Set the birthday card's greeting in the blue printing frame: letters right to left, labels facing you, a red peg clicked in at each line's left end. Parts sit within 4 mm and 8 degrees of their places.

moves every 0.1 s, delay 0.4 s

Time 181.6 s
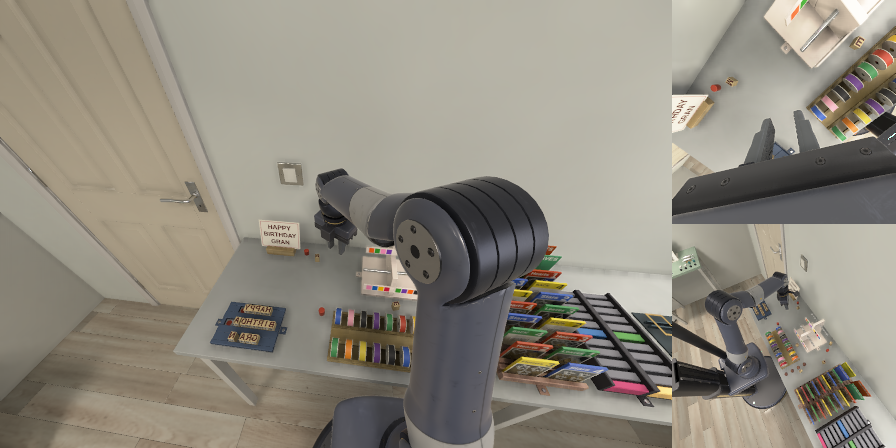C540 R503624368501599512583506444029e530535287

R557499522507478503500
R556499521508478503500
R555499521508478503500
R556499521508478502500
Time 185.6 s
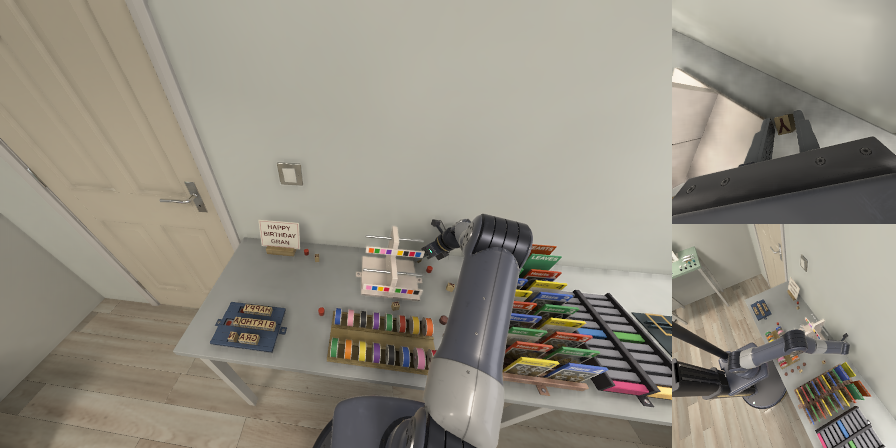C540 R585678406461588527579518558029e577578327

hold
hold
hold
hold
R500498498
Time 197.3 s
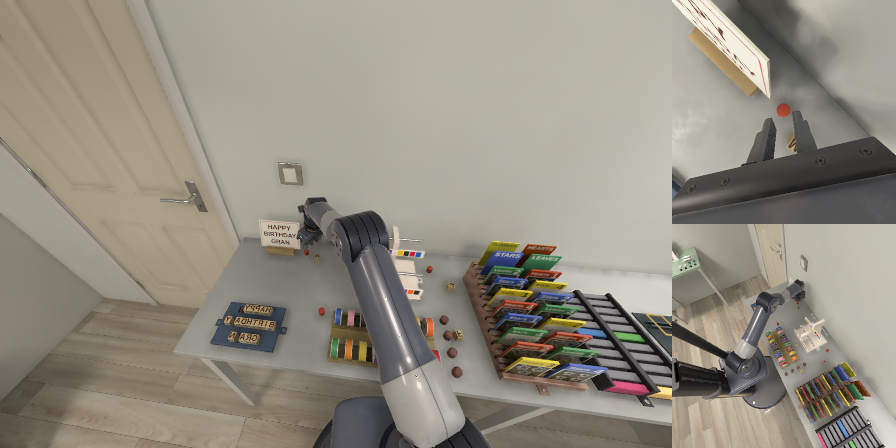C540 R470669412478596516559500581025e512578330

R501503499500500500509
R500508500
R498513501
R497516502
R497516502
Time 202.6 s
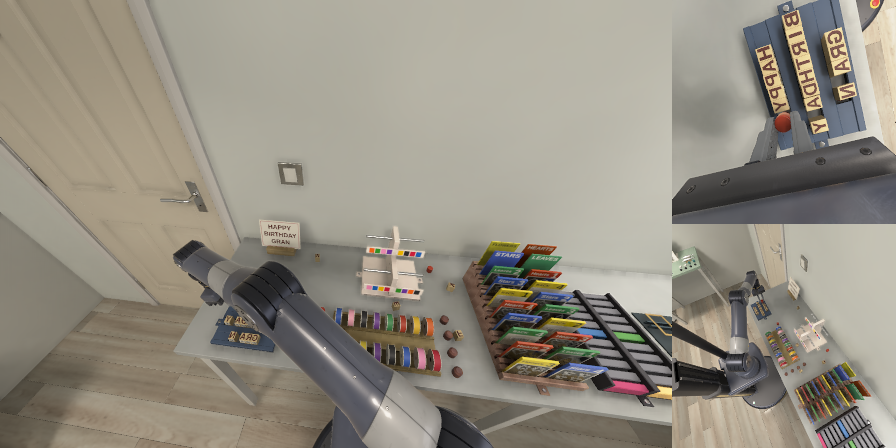C540 R421669346527596497488500401020e472586303

R501499500
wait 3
R501505500
R500511500
R500513500
R500510499
R501508499
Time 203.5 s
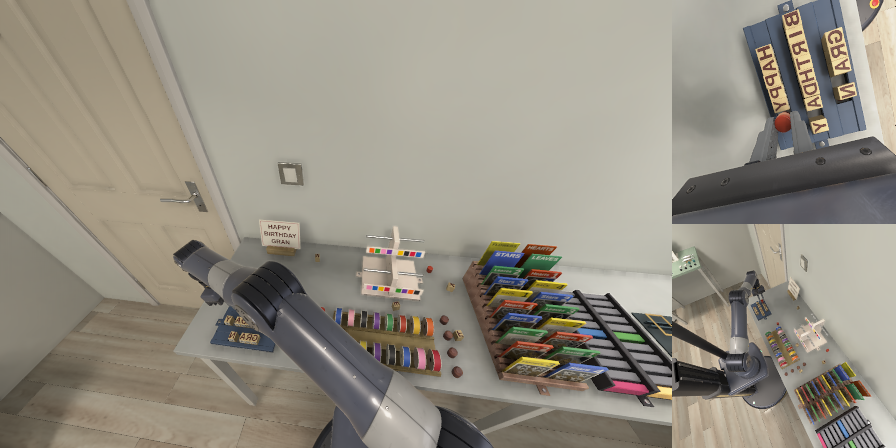C540 R421669347527596496488500401020e472587303

R501507499
R500505500
R501506499
R501508499
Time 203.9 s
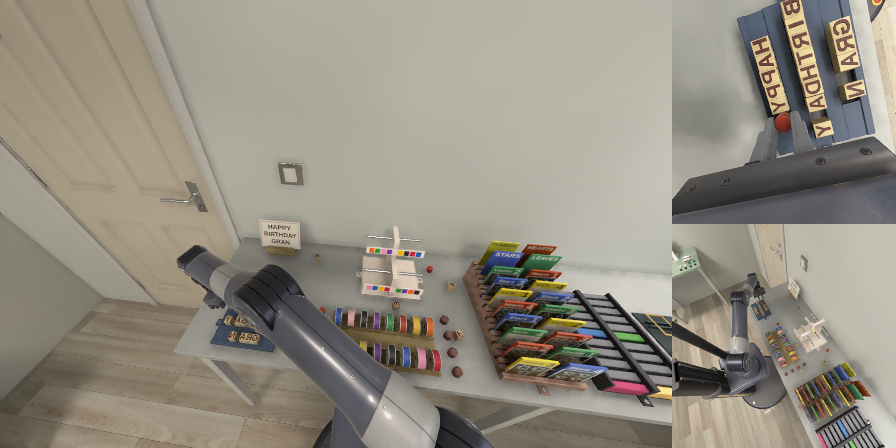C540 R421675347527596496488500401020e471589304

R501510499
R501510499
R501512499
R501512499
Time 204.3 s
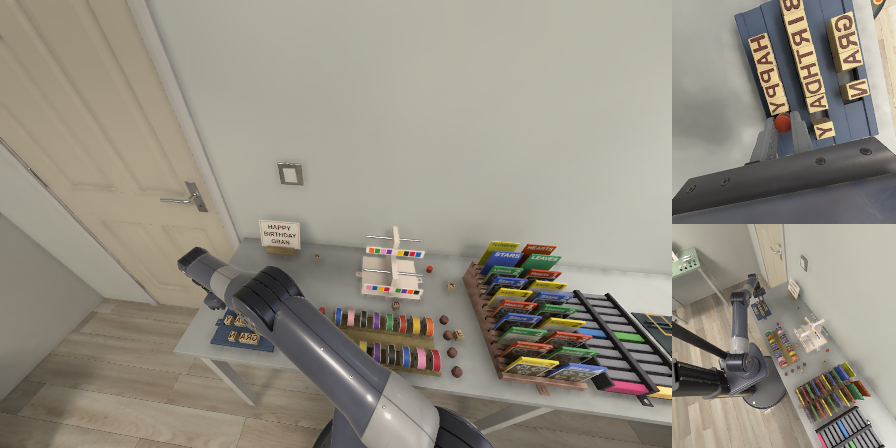C540 R421676347528596497488500401020e471591304

hold
R501511499
hold
hold
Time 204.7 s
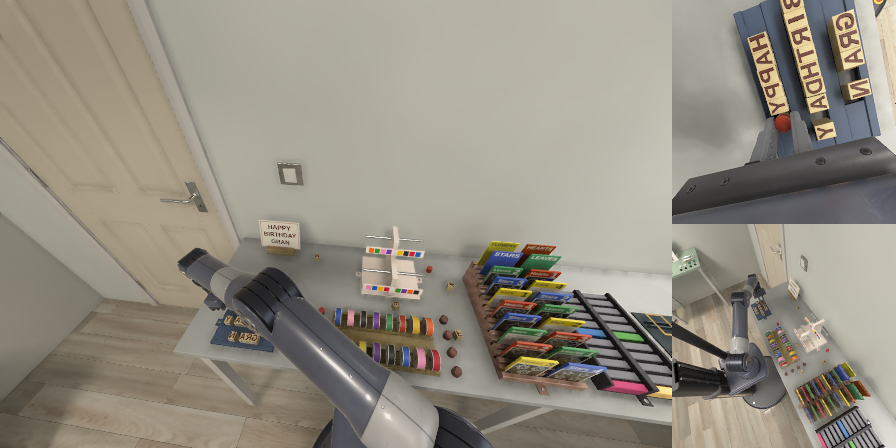C540 R421677347528596497488500401020e470592305

R501511499
R501513499
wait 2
R501515499
R501516499
hold
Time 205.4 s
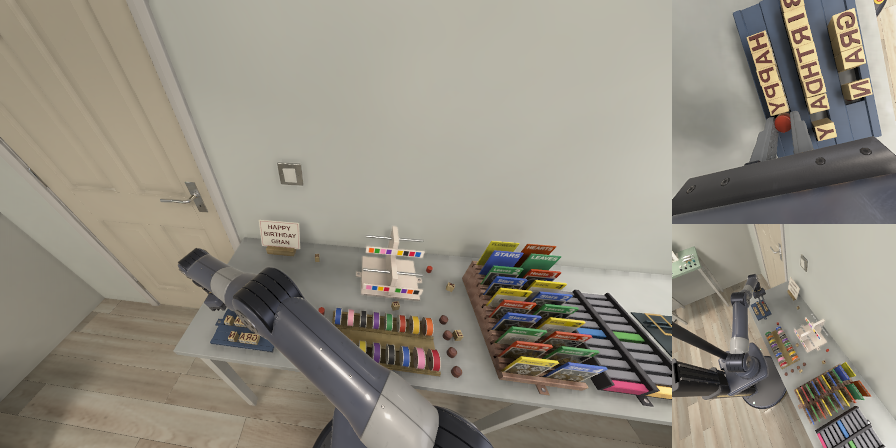C540 R420677347528596497488500401020e470592305

R501517499
hold
hold
R501518499
R501520499
hold
hold
R501522499
R501523499
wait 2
R501516499
R501510499
R501505499
R501501499
R501500499
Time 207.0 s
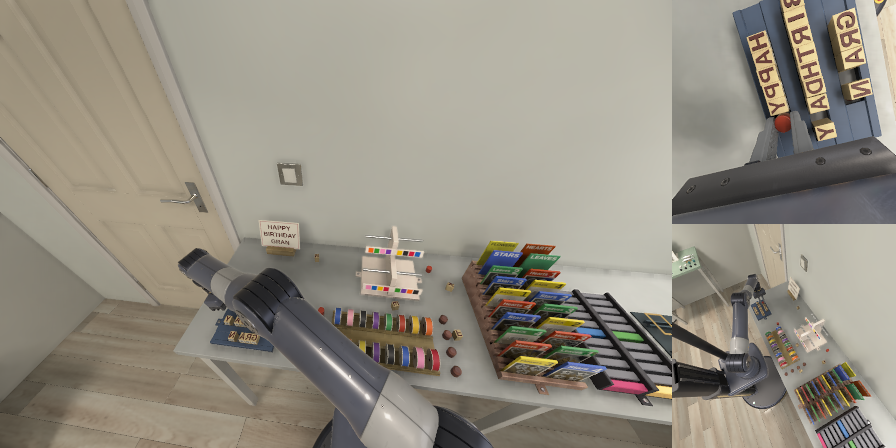C540 R420677348528596497488500401020e469593305

R501499499
hold
hold
hold
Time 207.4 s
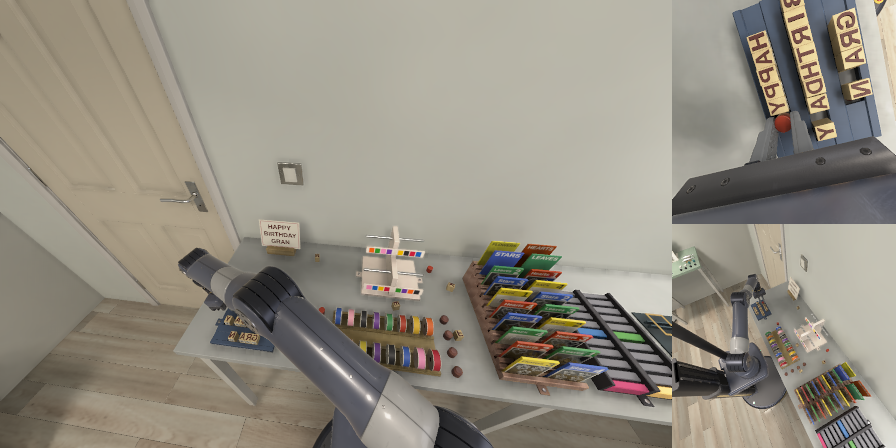C540 R421677347527596497488500401020e471591304

R501499499500500500510
R501499500500500500508
hold
hold
hold
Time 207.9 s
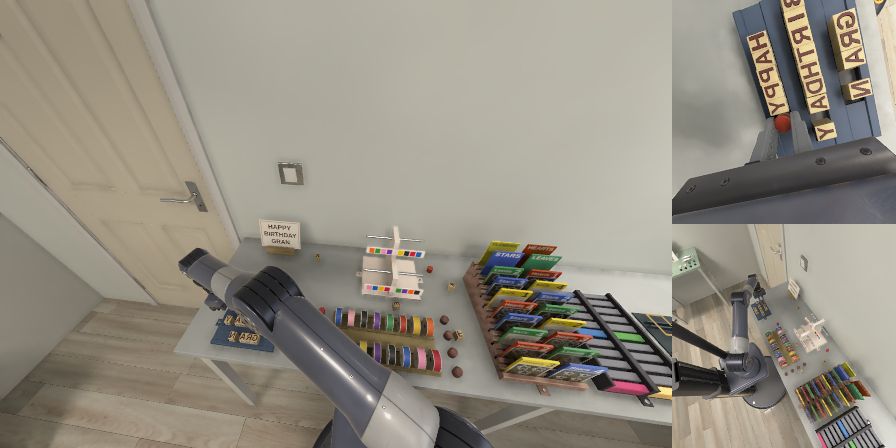C540 R421677347527596497488500401020e471591304

R501498499
R501497499
R501497499
hold
hold
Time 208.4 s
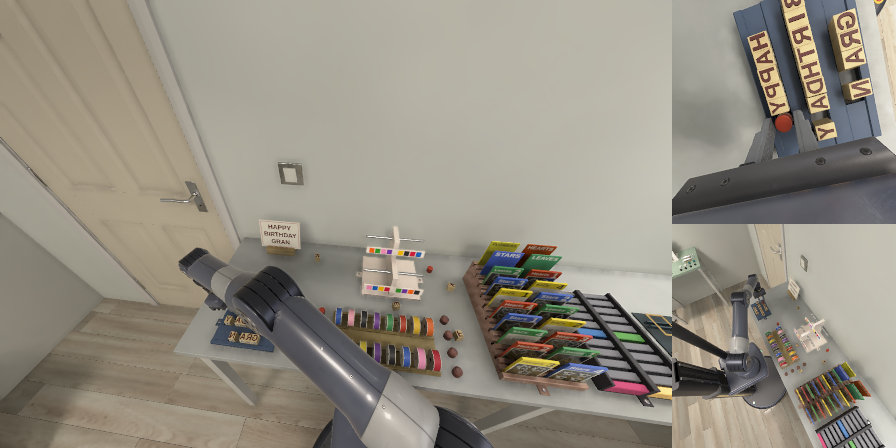C540 R421677347527596497488500401028e471591304

hold
R501499500500500500472
hold
hold
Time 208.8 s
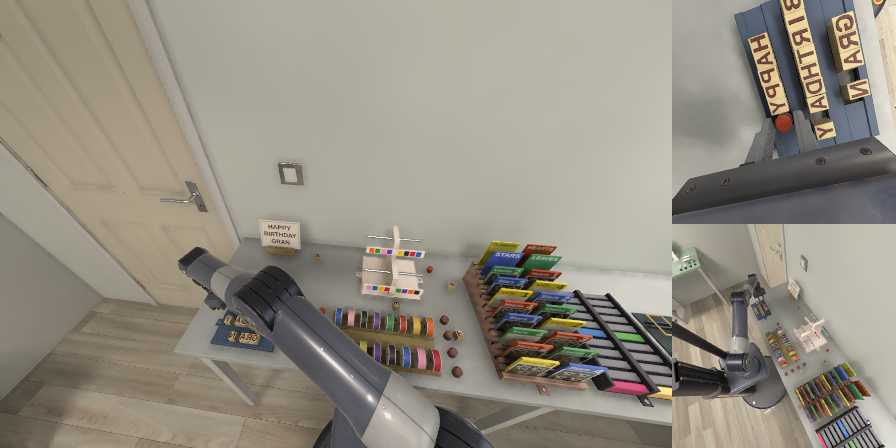C540 R421676347527596497488500401028e471590304

hold
hold
hold
hold
hold
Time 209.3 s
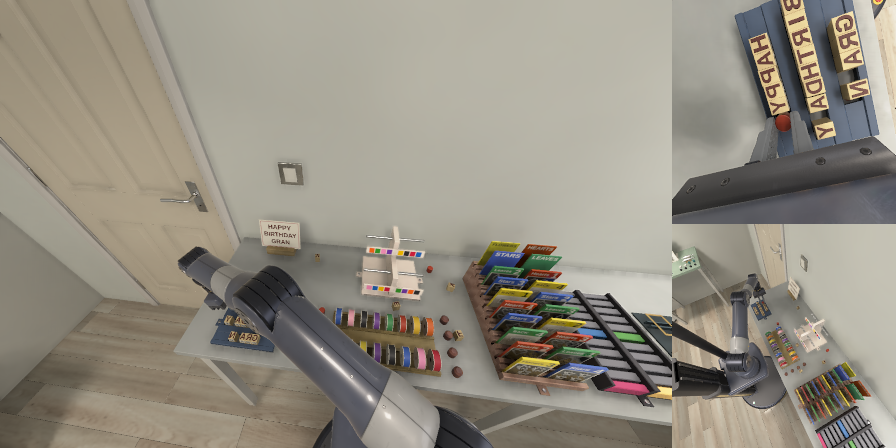C540 R421676347528596496488500401019e471591304

R501500499
R501502499
R501504498
R501506498
R501508498
R501511499
R501512499
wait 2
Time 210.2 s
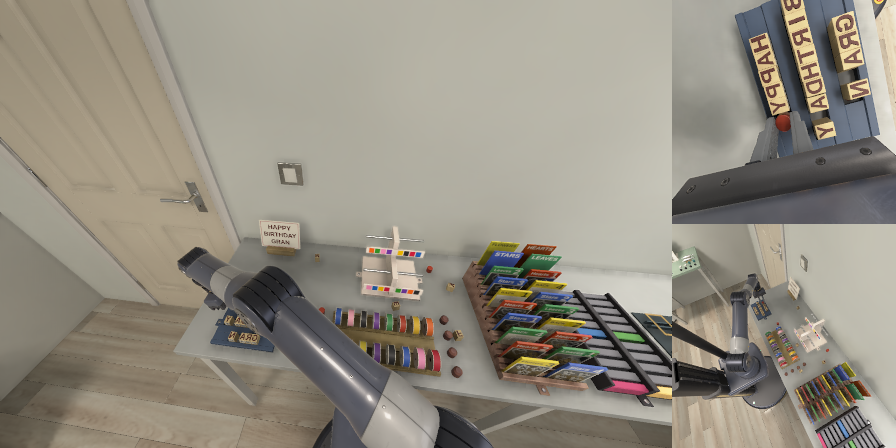C540 R421676347528596497488500401019e471591304

R501505499
R501501499
R501499499
hold
R501498499
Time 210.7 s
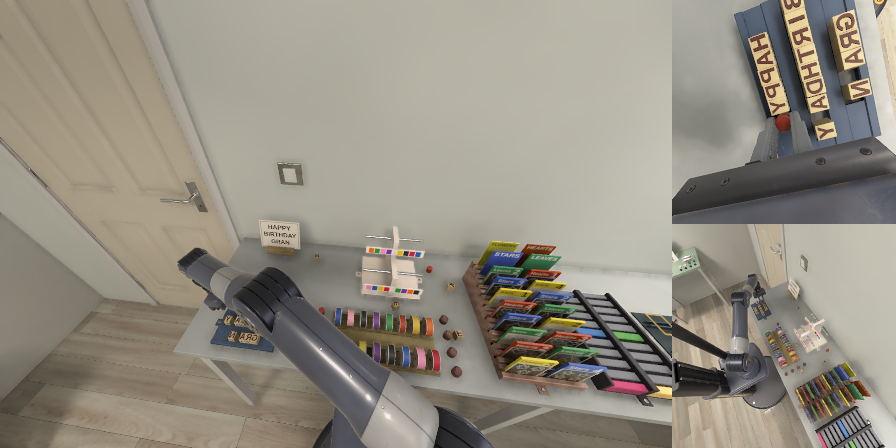C540 R421677347528596497488500401019e470592304

hold
hold
R501498499500500501515
hold
hold
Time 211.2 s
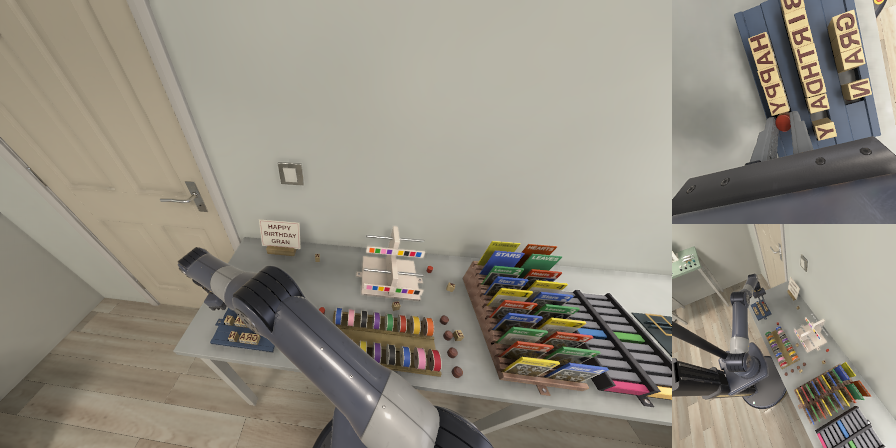C540 R421676347528596497488500401019e471591304

hold
R501497499
R501493499
R500483499
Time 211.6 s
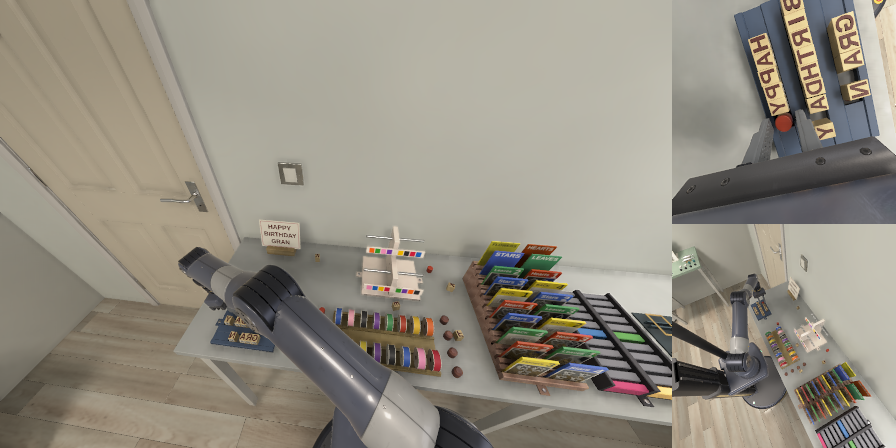C540 R421676347527596497488500401034e471590304

R500469499
R501456499
R502449500
R507448501499497500500
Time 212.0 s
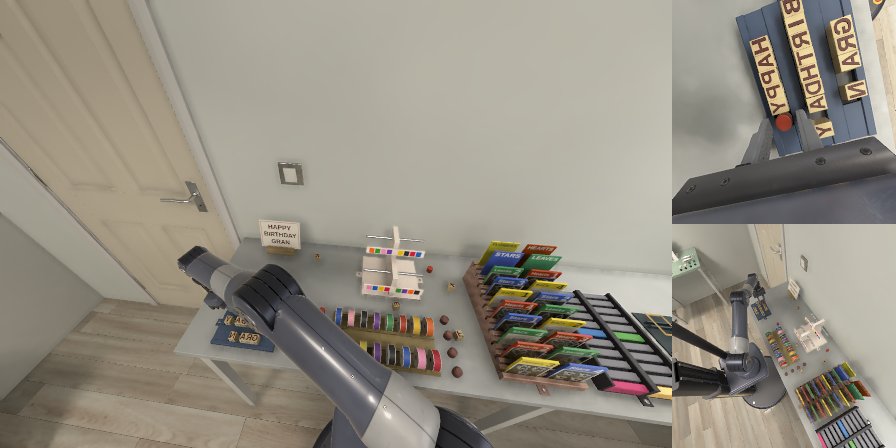C540 R421674347527596497488500401034e471589304

R516447503498492501500
R530447507496484502500
R547447511493475503500
R558452513492469504500
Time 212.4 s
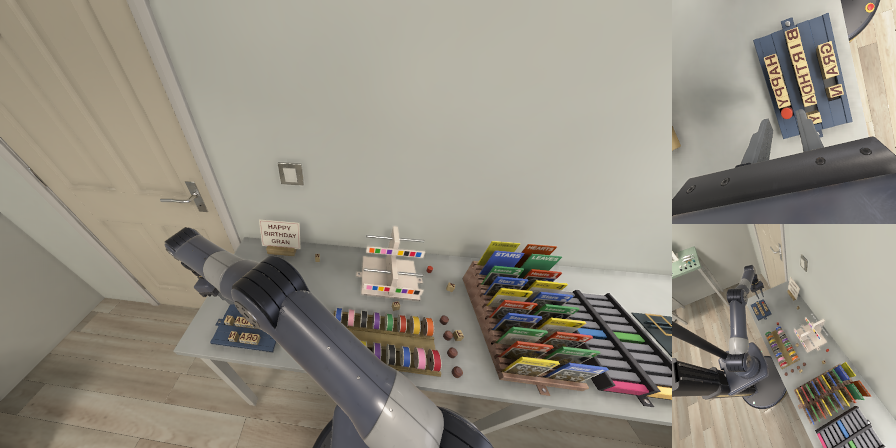C540 R422655347527596497488500401034e474582302

R563458515492467505500
R563471515492466504500
R563485515493465504500
R563495515493464504500
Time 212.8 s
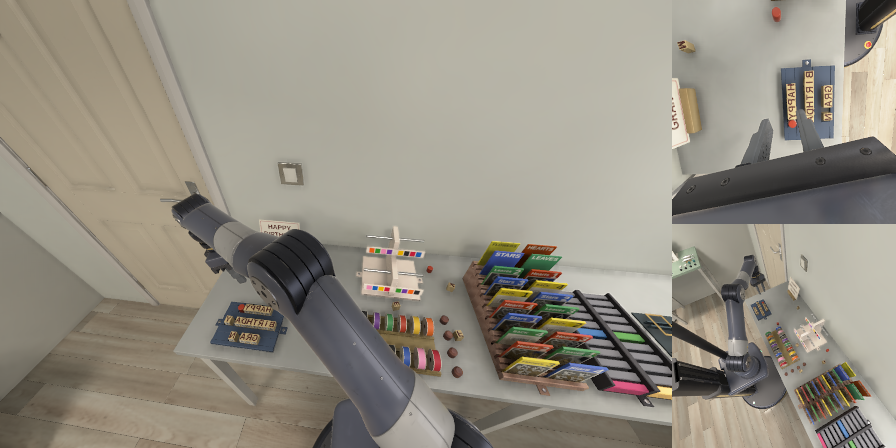C540 R437633351524597497517493402034e485565300

R563498515494465505500
R563499515494465505500
R562499514495465504500
R563500514496464504500
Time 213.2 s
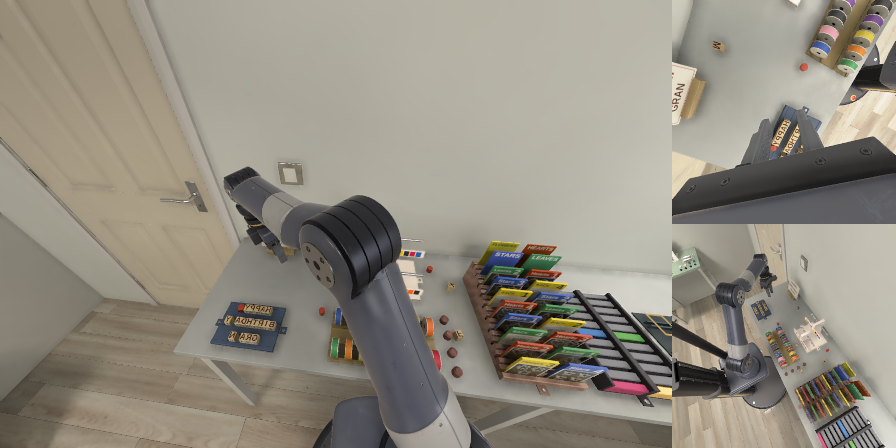C540 R464622358518598497564486424034e505548297

R563499514496464504500
R563499515496465504500
R562499516497465504500
R563500515498464504500
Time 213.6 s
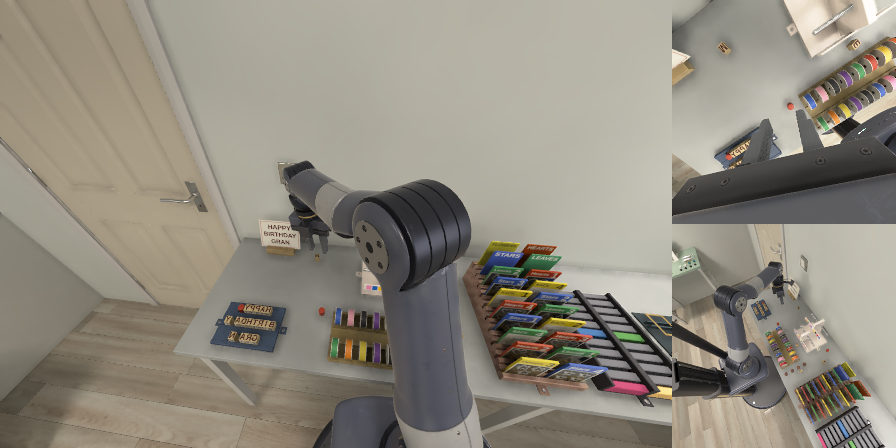C540 R490622365512599497594487468034e520541295

R563500514498464504500
R562499515498464504500
R563499515499464504500
R563500515500464504500
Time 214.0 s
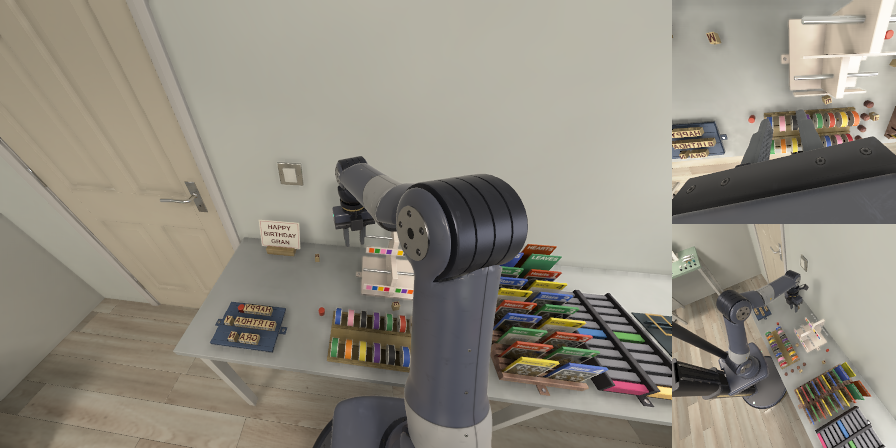C540 R517622372507600498598494520034e531538294

R562499515500464504500
R561500515501464504500
R562500515501464504500
R562501514502465504500
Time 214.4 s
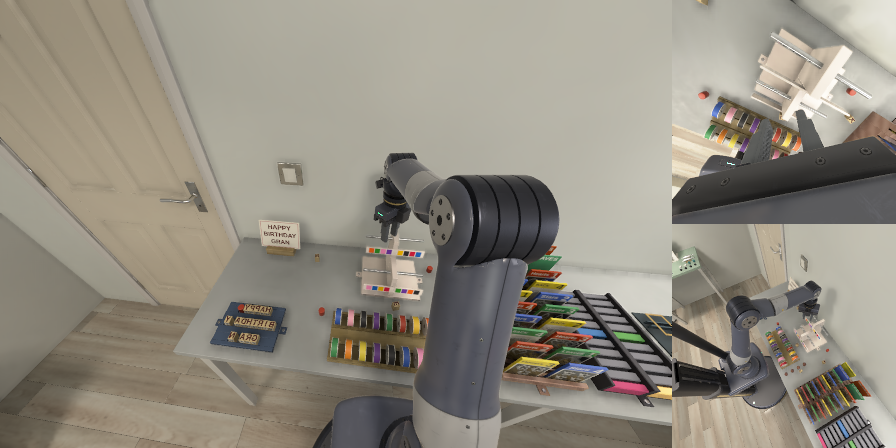C540 R545622379501600498574501568034e541539298

R561504515502465504500
R553514513502469503500
R541529509502477502500
R525540505502485501500
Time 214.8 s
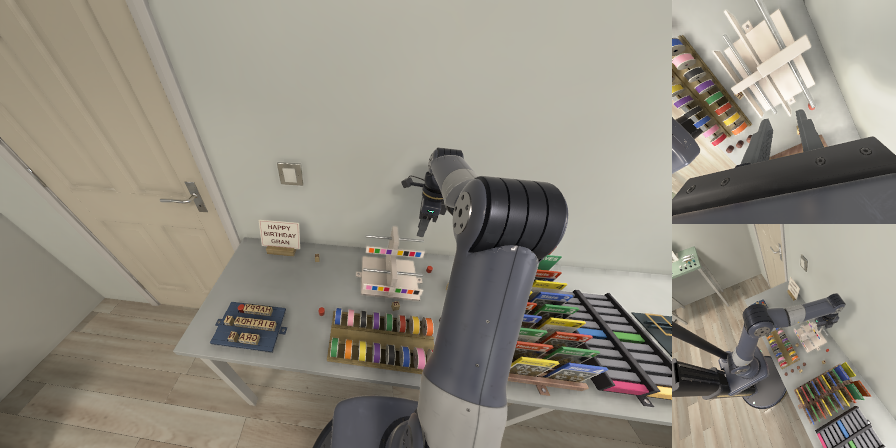C540 R571622386496600498529503596034e553545305

R511548502
R502551500501498500500
R500552499
R500550498
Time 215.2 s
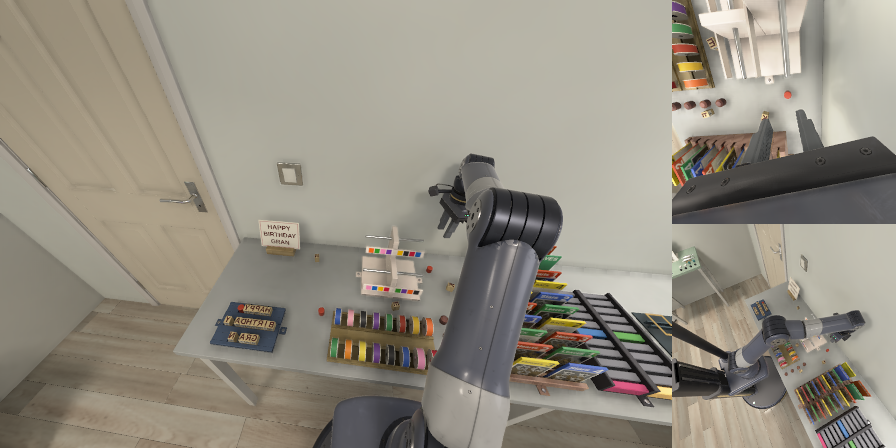C540 R592631391492600498489501599034e565555314

R499545499
R499535499
R500521499
R500508498
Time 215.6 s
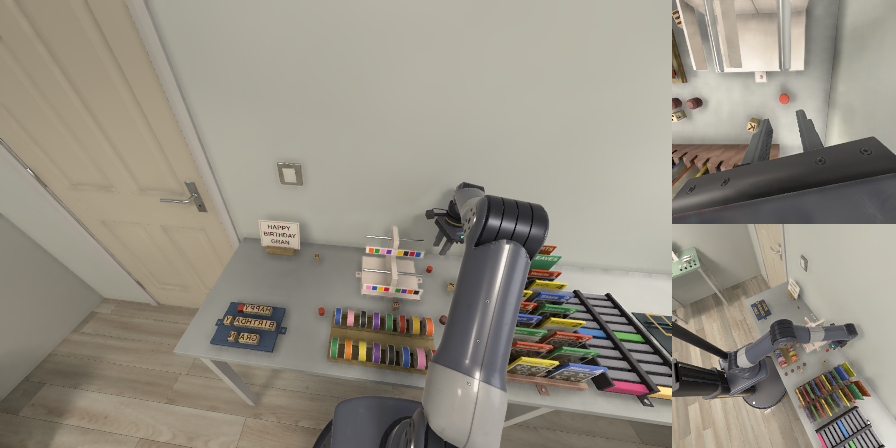C540 R594654391491600498485500599034e569561320

R500502499
hold
hold
hold
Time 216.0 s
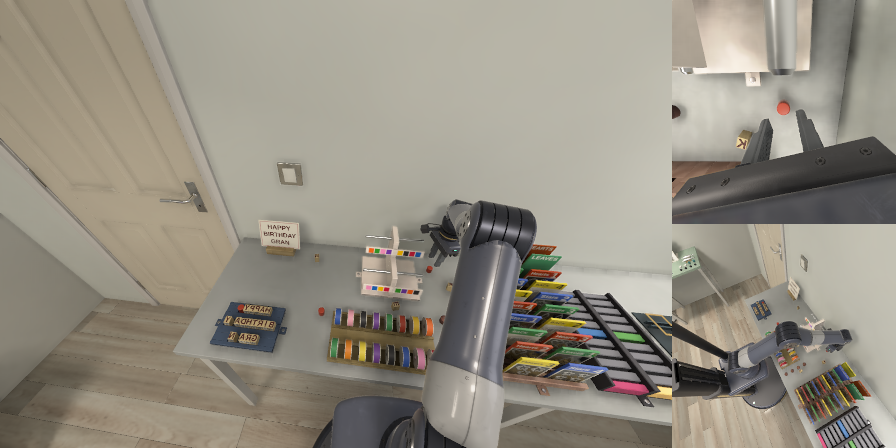C540 R593667391491600499485500599034e570567324

hold
hold
R499498499
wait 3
R499509498
